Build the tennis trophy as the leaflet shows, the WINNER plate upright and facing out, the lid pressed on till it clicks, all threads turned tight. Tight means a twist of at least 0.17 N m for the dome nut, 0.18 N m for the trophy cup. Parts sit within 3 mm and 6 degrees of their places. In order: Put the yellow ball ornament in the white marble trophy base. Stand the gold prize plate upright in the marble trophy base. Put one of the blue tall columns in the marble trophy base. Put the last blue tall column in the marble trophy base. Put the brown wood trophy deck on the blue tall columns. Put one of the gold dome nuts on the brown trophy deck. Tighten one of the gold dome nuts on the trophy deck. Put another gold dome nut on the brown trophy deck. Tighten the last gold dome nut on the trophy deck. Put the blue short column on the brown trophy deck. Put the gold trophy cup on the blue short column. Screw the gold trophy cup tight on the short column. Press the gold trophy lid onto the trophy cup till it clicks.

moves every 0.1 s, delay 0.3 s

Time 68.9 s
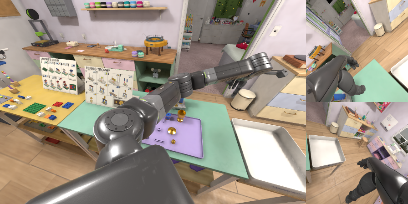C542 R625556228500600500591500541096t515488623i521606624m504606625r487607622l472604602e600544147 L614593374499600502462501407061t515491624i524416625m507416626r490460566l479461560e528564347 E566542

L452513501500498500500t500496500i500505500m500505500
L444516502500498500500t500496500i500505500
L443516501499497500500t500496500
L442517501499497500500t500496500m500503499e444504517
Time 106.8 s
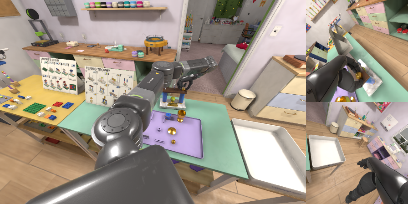C542 R625557228500600500591500541096t515488623i521606624m504606625r487607622l472604602e601544147 L553610407500600500596500474028t515475624i524432625m506432626r490460566l479461559e515557355 E566542

hold
hold
hold
L499500499
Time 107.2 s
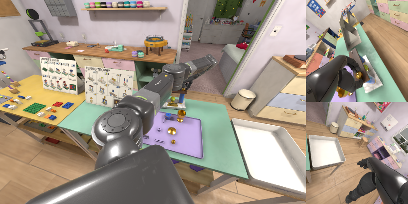C542 R625557228500600500591500541096t515488623i521606624m504606625r487607622l472604602e600544147 L553610407500600500600500490028t515475624i524432625m506432626r490460566l479461559e519557353 E566542

hold
hold
hold
L498498500500503500500t500496500i500504500m500505500
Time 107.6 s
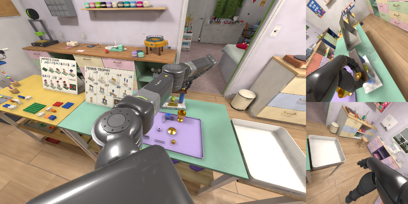C542 R625557228500600500591500541096t515488623i521606624m504606625r487607622l472604602e601544147 L553610407500600500599500490028t515475624i524432625m506432626r490460566l479461559e519557353 E566542

L498498500500507500500
L499499499500514500500t500496500i500504500m500506499e482496510
L499499498500522500500t499496500i500504500
L499499498500536500500t500495499i499502500m500504499
L499498499500547499500t501485495i499506498m500507497r500500497l500500498
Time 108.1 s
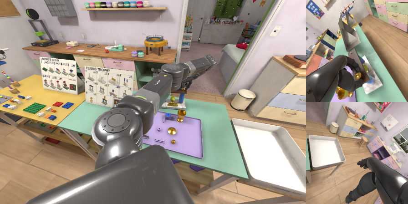C542 R625557228500600500591500541096t515488623i521606624m504606625r487607622l472604602e601544147 L553610407500600500599500484022t516472624i524435625m506435626r490460566l479461559e515557355 E566542

L499498499500554500500t501484495i499506498m500508497l501500497
L499498498500556500500t501483494i499507497m500508496r500500497e446494511
L499498498500557500500t500480493i499508497m500509496r500500497l501499497
L499498499500557499500t500478492i498509497m500510496r500500497
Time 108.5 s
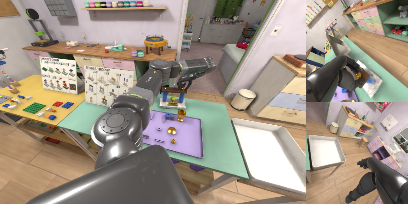C542 R625556228500600500591500541096t515488623i521606624m504606625r487607622l472604602e601544147 L553610407500600500578500438018t516470624i523437625m506437625r490460565l478461558e497555361 E566542

L498498499500558499500t500475490i498511496m500512495l500500498
L498497499500558500500t501472489i498513496m499514494r500500497l500500498
L498498499500556500500t501471488l500500498
L499498499500554499500t500473488r500499497l500499498
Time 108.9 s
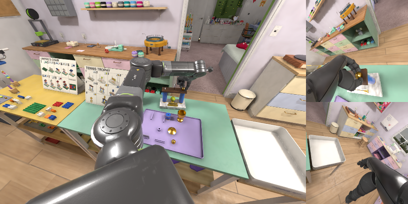C542 R625556228500600500591500541096t515488623i521606624m504606625r487607622l472604602e601544147 L553610406500600500513500401017t517469624i523437625m506438625r490460561l479460555e477554363 E566542

L498498500500549499500t500475489i498513495m500513494l500499498
L499497500500545499500t499478491i498512496
L499497501500542499500t498479492i498511496m501512495r499499499l500499499
L499497500500541499500t498480492l500499499
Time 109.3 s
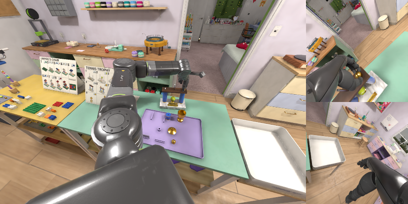C542 R625556228500600500591500541096t515488623i521606624m504606625r487607622l472604602e601544147 L553610406499600500442499418015t517467623i524437625m505437625r490459558l479460553e463554361 E566542

L499497500500541499500t498481493i498510497m501511495
L500497500500541500500r500499499e519499505
L500497500499544500500t497482494i498509497m500511495
L500497500499546500500t497483494r500499499
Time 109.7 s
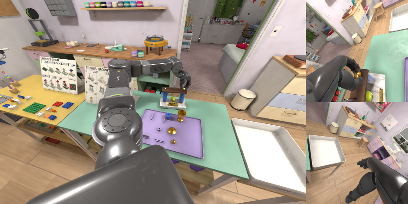C542 R625556228500600500591500541096t515488623i521606624m504606625r487607622l472604602e601544147 L553610406500600500407500462016t517468623i524437625m505437625r490458557l478458551e462555361 E566542

L500497500499545499500
L500498500500541499500
L500497501500538500500t499481493
L500497500500529500500t499480492i498510496m500512495
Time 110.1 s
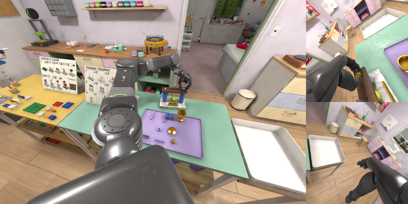C542 R625556228500600500591500541096t515488623i521606624m504606625r487607622l472604602e601544147 L552610406500600500404500528016t516468624i524437625m506437625r490457556l478458551e476556363 E566542

hold
Lt499478491i497511496
Lt499477491m500513494
L499497498500500500500t499476490i497512496m500514494
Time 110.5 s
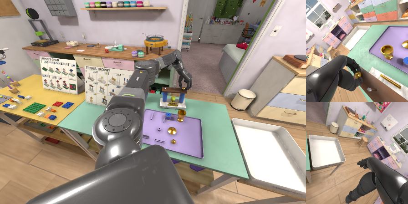C542 R625556228500600500591500541096t515488623i521606624m504606625r487607622l472604602e601544147 L552610407500600500421500562016t516468623i524437625m506437625r490457556l478458551e493557362 E566542

L500497498
Lt499483494i499509497m500510496
L500497498500497501500t500495499i500503499m500503499
L500497499500492501500t500501500i500499500m500499500
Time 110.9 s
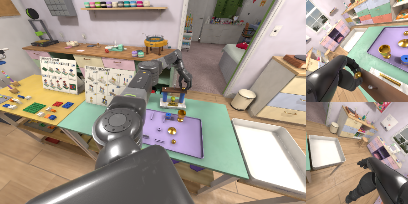C542 R625556228500600500591500541096t515488623i521606624m504606625r487607622l472604602e601544147 L552610407501600500422500563016t516468623i524437625m506437625r490457556l478458551e493557362 E566542

L499497499500485500500t500501500i499498500m500498500
L499498499500476500500t500501500i499498500m500498500e461495503
L499498498500463500500t500501500i500498500m500498500
L499498498500453500500t500502500i500498500m500498500
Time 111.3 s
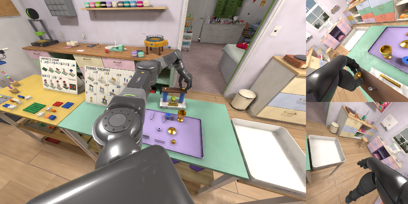C542 R625556228500600500591500541096t515488623i521606624m504606625r487607622l472604602e601544147 L553610407500600500416500555020t516470624i524435625m506435625r490457556l478458551e488557362 E566542

L499498497501451499500t500502499
L500498498501454499500
L500498498500457499500
L500499498500458499500t500501501i500501500r500502502l500501501
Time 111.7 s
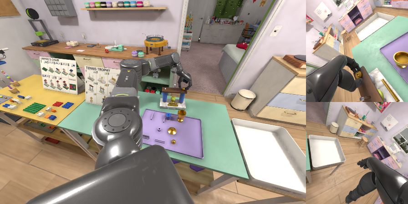C542 R625556228500600500591500541096t515488623i521606624m504606625r487607622l472604602e601544147 L553610407499600500400499502024t516472624i524433625m506433625r490457556l478458551e469555362 E566542

L501499498500458500500i500500501m500499500r500503503l501503503
L501499499500457500500t499501501r500502506l501502505
L501498500500455500500i500499500
L500499499501454500500t499501500m501500500r500500503l500500503
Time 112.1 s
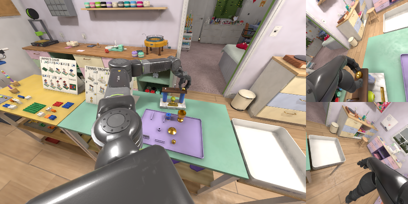C542 R625556228500600500591500541096t515488623i521606624m504606625r487607622l472604602e601544147 L553610406500600500415500448026t516473624i524433625m506432625r490459557l478459552e462554361 E566542

L501498499501450500500r500500502e526497505
L501499499500445500500r500500502l500500502
L501498500500443500500r500500502
L500499500500442501500r500500502e552499502
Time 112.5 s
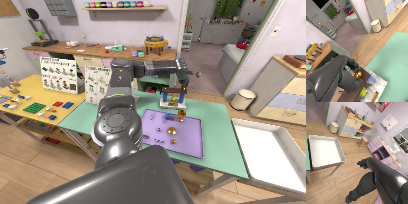C542 R625556228500600500591500541096t515488623i521606624m504606625r487607622l472604602e601544147 L553610406500600500461500408027t515474624i524432625m506432625r490460562l478461556e467554362 E566542

L500499499500441501500r500500502l500500502
L500498499500441501500r500500502
L500500498499442501500e559502491
L500499498499444501500l501500501
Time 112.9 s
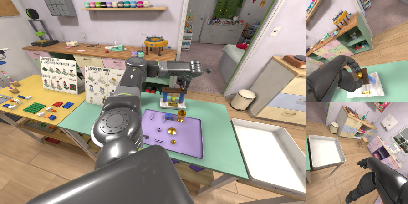C542 R625557228500600500591500541096t515488623i521606624m504606625r487607622l472604602e601544147 L553610407502600500545500411028t515474624i524432625m507432625r490460565l478461559e485554363 E566542

L500498498500450501500
L499499498499457501500
L499499499500463501500
L499499498500475500500
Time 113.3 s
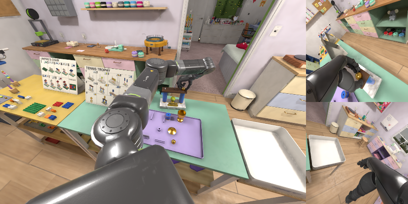C542 R625557228500600500591500541096t515488623i521606624m504606625r487607622l472604602e601544147 L553610407501600501590500456028t515474624i524432625m507432625r490460566l479461560e506555359 E566542

hold
L498498499500498500500
hold
hold
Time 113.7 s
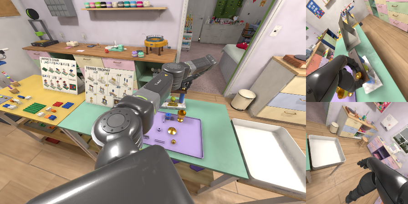C542 R625557228500600500591500541096t515488623i521606624m504606625r487607622l472604602e600544147 L553610407500600500600500490028t515474624i524432625m507432625r490460566l479461560e519556353 E566542

hold
L500499498500503500500t500496500i500504500m500505500
L500499498500507500500
L500499499500514500500t500496500i500504500m500505500
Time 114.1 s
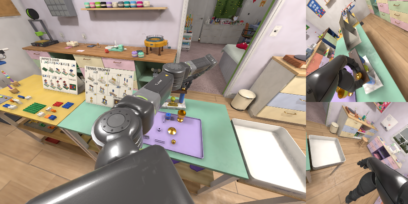C542 R625556228500600500591500541096t515488623i521606624m504606625r487607622l472604602e601544147 L553610407500600500600500490028t515474624i524432625m507432625r490460566l479461560e519556353 E566542

L500499499500523500500t500496500i500504500m500501500
L499499499500536499500t500494498i499503499m500504498l500500499e458492517
L499499498500547499500t502480493i498509497m499511495r500500497l500500497
L499498498500553500500t502475490i498511495m499514493
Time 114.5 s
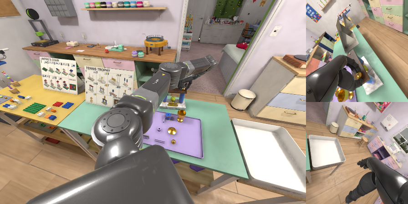C542 R625556228500600500591500541096t515488623i521606624m504606625r487607622l472604602e601544147 L553610407500600500596500473020t515471624i524436625m507435626r490460566l479461560e513556356 E566542

L499498498500556500500t502475490r500500497
L499497498500557500500t501472489i498513496m499515494r500500497l501499498
L498497498500557500500t502468486i498514495m499516493l501499498
L498497498500557500500r500500497l501499498
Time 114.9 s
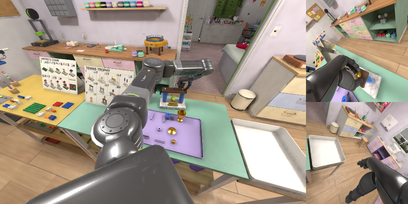C542 R625557228500600500591500541096t515488623i521606624m504606625r487607622l472604602e601544147 L553611407500600500558500418016t517468623i523438624m506437624r490460563l479461557e493554362 E566542

L498497499500557499500t501471487m500515493r500500497l500500498
L498497499500556499500t500474489i498513496m501514494l500500498
L498497499500554499500t499478491i498511497m501512495r500499497l500500498
L499497499500550499500t498479492i499510497l500499498
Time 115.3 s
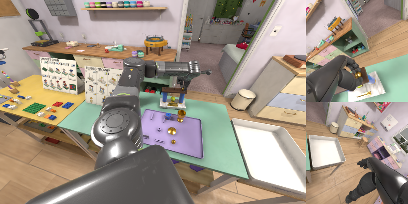C542 R625557228500600500591500541096t515488623i521606624m504606625r487607622l472604602e601544147 L553611406499600500484500401015t517467624i523438625m505438625r490460560l479460555e472554363 E566542

L499497500500545499500t498481493m499512495l500499498
L499497500500542499500t498483494i499509497m499511495r500499499
L499497500500541500500t499484494i498508497
L499497500500541500500i498507498r500499499e510499503
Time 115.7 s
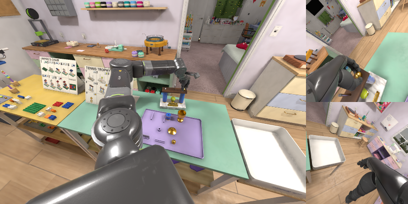C542 R625556228500600500591500541096t515488623i521606624m504606625r487607622l472604602e601544147 L553611406500600500426500433016t516468624i524438625m506436625r490459557l478459552e462554361 E566542

L499497500500541500500m500510496r499499499
L499497500499544499500t499481493i499509497m500512495
L499497501499546499500t500477491i499511496m500513494r499498499
L500497500499545499500
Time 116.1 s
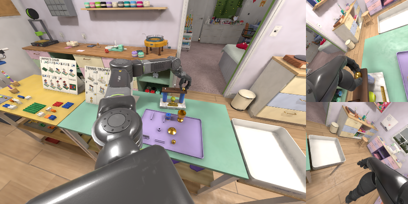C542 R625557228500600500591500541096t515488623i521606624m504606625r487607622l472604602e601544147 L553611406499600500402499483016t515468624i523437625m506437625r490458556l478459551e465554362 E566542

L500497500500541500500
L500497500500538500500
L500497499500528500500
L500497499500515500500
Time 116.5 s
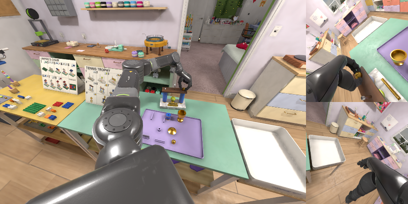C542 R625556228500600500591500541096t515488623i521606624m504606625r487607622l472604602e601544147 L553611406500600500409500541016t515468623i524438625m506437625r489457556l478458551e481557363 E566542

hold
hold
hold
L500497499500497500500t499484495i499507498m500509497
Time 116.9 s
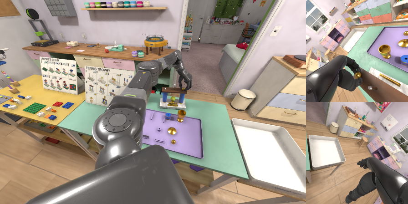C542 R625557228500600500591500541096t515488623i521606624m504606625r487607622l472604602e601544147 L552611407500600500422500563016t515468623i524438624m506437625r489457556l478458551e493558362 E566542

L500497499500493500500t500495499i500502500m500503499e489496503
L500497499500485500500t500501500i500499500m500499500
L499497499500477500500t500501500i500498500m500499500
L499497499500464500500t500501500i500498500m500498500
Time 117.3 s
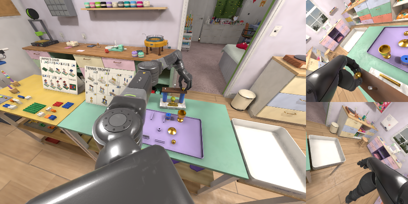C542 R625556228500600500591500541096t515488623i521606624m504606625r487607622l472604602e601544147 L553611407500600500420500560017t515469624i524438625m506436625r489457556l478458551e491557362 E566542

L499498498500454500500t500502500i500498500m500498500
L499498497500451499500i500498499m500498499
L500498497500454499500
L500498498501457499500i499499500
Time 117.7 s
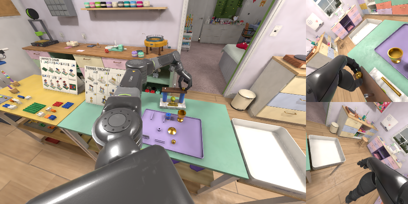C542 R625556228500600500591500541096t515488623i521606624m504606625r487607622l472604602e601544147 L552610407499600500402499521022t515471624i525435625m506434625r489457556l478458551e474555363 E566542

L501498498500459500500
L501499499500459500500t500501500r500501501l500500501
L501499499500458500500
L500499499501456500500t500502500r500500503l500501503e505497502
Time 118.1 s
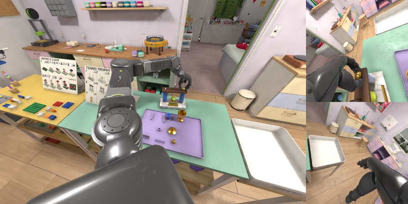C542 R625556228500600500591500541096t515488623i521606624m504606625r487607622l472604602e601544147 L553610406499600500407499462025t515472624i524433625m506432625r489457556l478458551e463554361 E566542

L500498499501454500500r500501504l500501503
L501498499500450500500i500499500r500501503l501502505
L501499499500446500500r500500502
L501499500500442500500r500500502e546498505
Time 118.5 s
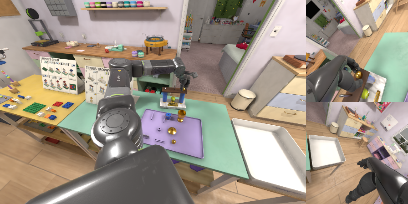C542 R625556228500600500591500541096t515488623i521606624m504606625r487607622l472604602e601544147 L553610406500600500443500418026t515474624i524433625m506432625r490458559l478459554e464553362 E566542

L501498500501441501500l500500502
L501498500500441501500m500499501r500500502
L500499499500442501500r500500502l500500502e559500496
L499499498500442501500r500500502l501500501
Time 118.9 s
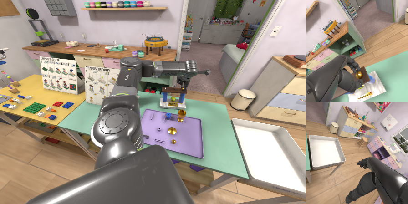C542 R625556228500600500591500541096t515488623i521606624m504606625r487607622l472604602e601544147 L553610407501600500514500401027t515474624i524432625m506432625r490458562l478461557e479553363 E566542

L499498498500443501500r500500502l501500501
L499499497499448501500
L500499498499456500500r500501501
L500499499500462500500r500501501
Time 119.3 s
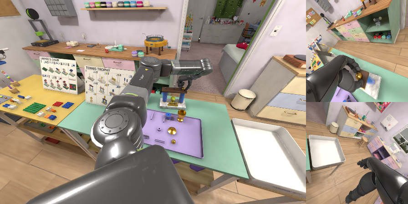C542 R625556228500600500591500541096t515488623i521606624m504606625r487607622l472604602e601544147 L553610407501600501579500439028t515474624i524432625m506431626r490458564l479461559e500554361 E566542

L499499498500473500500
Lr500501501
L498498499500497500500
hold
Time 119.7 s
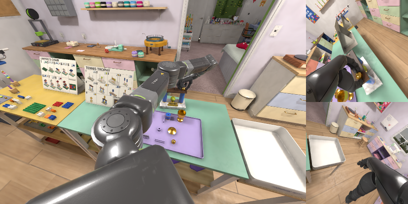C542 R625556228500600500591500541096t515488623i521606624m504606625r487607622l472604602e601544147 L553610407500600500599500487028t515474624i524432625m506431626r490459565l479461559e517556354 E566542

hold
L500499499500503500500t500498501i500502501m500505500
L500499498500507500500t500496501i500503501m500506500
L500499498500514500500i500504500e483495509
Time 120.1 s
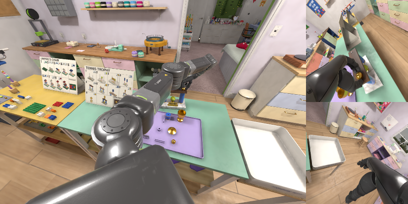C542 R625556228500600500591500541096t515488623i521606624m504606625r487607622l472604602e601544147 L553610407500600500600500490028t515474624i524432625m506431626r490460566l479461559e519556353 E566542

L499499499500523500500t500495500i500506500m500504500
L499499499500536500500t501492498i500505499m500504498r500500499
L499499499500547500500t502485495i499507498m500507497r500500497l500500497
L499498499500554500500t502484494i499506497m500507496l501500497
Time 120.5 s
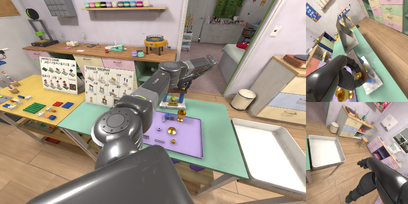C542 R625556228500600500591500541096t515488623i521606624m504606625r487607622l472604602e601544147 L553610407500600500595500467019t515471625i524436626m506437626r490460566l479461559e512555357 E566542

L499498499500556500500t501483495i499508498m500509497r500500497e445493511
L499498499500557499500t501481494i499509498m500510497r500500497l501499498
L500497499500557499500t501476491i498512496m499512495l501500498
L500498498500557499500t501478493i498510497m499510496r500500497l500500498
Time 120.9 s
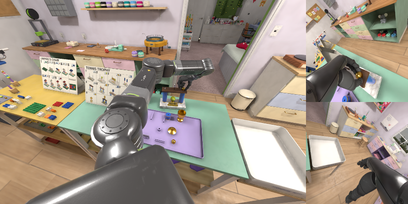C542 R625556228500600500591500541096t515488623i521606624m504606625r487607622l472604602e601544147 L553611407499600500558500418017t516469624i524437625m506438625r490460563l479461557e493553362 E566542

L500498498500558500500t501481494i498508497m500509496r500500497l500500498
L499498498500556500500t501482495l500500498
L499498498500554499500t500485495i499507498m500507497r500499497l500499498
L499498498499550499500t500487496i499507498l500499498
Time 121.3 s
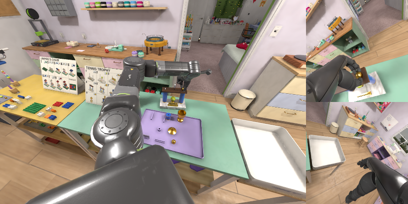C542 R625556228500600500591500541096t515488623i521606624m504606625r487607622l472604602e601544147 L553611406499600500484500401016t516468624i524438625m506438625r490460560l479460554e472553363 E566542

L500498499499546499500t499489496m500507497
L500498499500541499500m500508497r500499499l500499499
L500497499500540499500t500489497i498507498l500499499
L499497499499539499500t501486496i498507498r500499499
